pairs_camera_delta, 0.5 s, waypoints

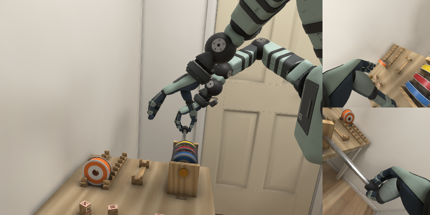R 96 86 944, -7 98 16, -99 -9 10, 21, tips 12 22 104, 17 56 105, 3 55 105, -10 50 102. L 30 25 594, -6 97 23, 99 9 -12, 81, tips 13 14 102, 18 -93 103, 3 -93 103, -10 -94 100. Base. Camera 1186, 5 -97 -25

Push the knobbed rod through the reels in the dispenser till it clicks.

R: position x=+8 y=+2 z=-4 rotation rx=+0.0 ry=+0.1 rz=-0.2 grip=-15 thumb thumb_x=+2 thumb_y=+24 thumb_z=-8 index index_x=+0 index_y=-16 index_z=-5 middle middle_x=+0 middle_y=-8 middle_z=-3 ring ring_x=+0 ring_y=+0 ring_z=+0 | L: position x=+0 y=+0 z=+0 thumb thumb_x=+0 thumb_y=+0 thumb_z=+0 index index_x=+0 index_y=+0 index_z=+0 middle middle_x=+0 middle_y=+0 middle_z=+0 ring ring_x=+0 ring_y=+0 ring_z=+0 | base forward=+0 left=+0 turn_left=+0.0
